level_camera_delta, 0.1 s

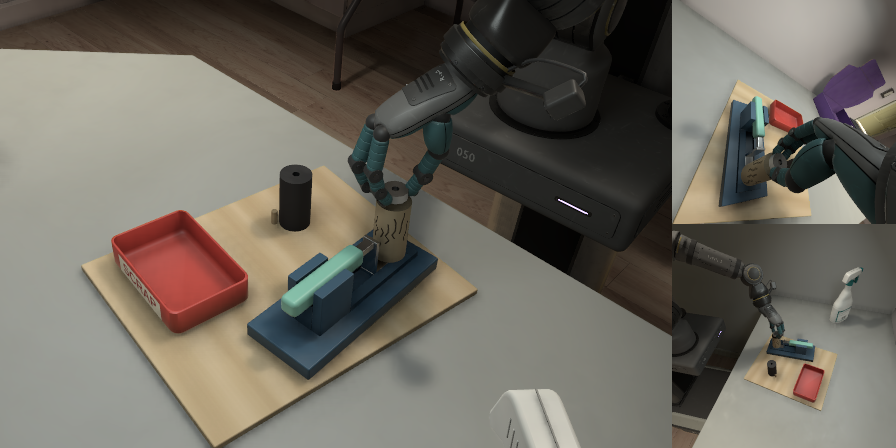R 79 390 512, 0 100 0, -99 0 -16, 15, tips 10 27 103, 21 53 105, 6 57 105. Camera 1259, 4 65 76, 100 -6 0

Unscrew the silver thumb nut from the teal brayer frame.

R499500501500484500486t505519492i497492497m498486495
